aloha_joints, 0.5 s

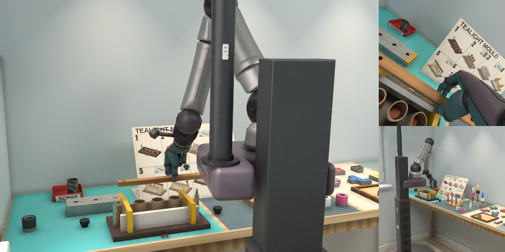R joints -24 39 19 133 46 -37 -24, 370 219 145, 0 1 -100, 98 19 0, 18, tips 15 29 124, 23 62 126, 6 62 125, -10 42 56, -22 42 51. Torso joints 803. Base. Camera -937 355 565, 97 -14 -19, -14 -99 1
[-0.412, 0.683, 0.338, 2.328, 0.807, -0.648, -0.414, 0.19, 0.015, 0.029, 0.124, 0.023, 0.062, 0.126, 0.006, 0.062, 0.125, -0.010, 0.042, 0.056, -0.022, 0.042, 0.051, 0.803, 0.000, 0.000, 0.000]

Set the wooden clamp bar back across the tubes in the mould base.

[-0.558, 0.741, 0.410, 2.373, 0.917, -0.791, -0.325, 0.04, 0.017, 0.051, 0.116, 0.022, 0.050, 0.121, 0.006, 0.051, 0.121, -0.011, 0.043, 0.056, -0.022, 0.042, 0.051, 0.803, 0.000, 0.000, 0.000]
